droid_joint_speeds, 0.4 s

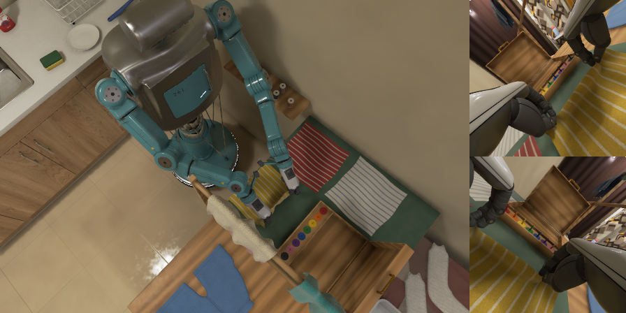R joints 48 -1 -42 49 -6 -46 47, 655 -76 856, 20 0 -98, 98 -2 20, 0, tips 10 47 121, 21 50 124, 5 56 125. L joints 45 5 -41 55 7 -42 28, 644 81 854, 20 -4 -98, -96 19 -20, 0, tips 16 -43 122, 22 -56 124, 4 -54 124. Torso joints 381. Base. Camera 807 -276 2226, -30 19 -94, 66 75 -6

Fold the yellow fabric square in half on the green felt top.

[0.03, -0.04, 0.00, -0.12, -0.08, 0.11, 0.07, 1.00, 0.000, 0.000, 0.000, 0.000, 0.000, 0.000, 0.000, 0.000, 0.000, 0.02, -0.02, 0.01, -0.08, -0.03, 0.12, 0.01, 1.00, 0.000, 0.000, 0.000, 0.000, 0.000, 0.000, 0.000, 0.000, 0.000, 0.000, 0.000, 0.000, 0.000]
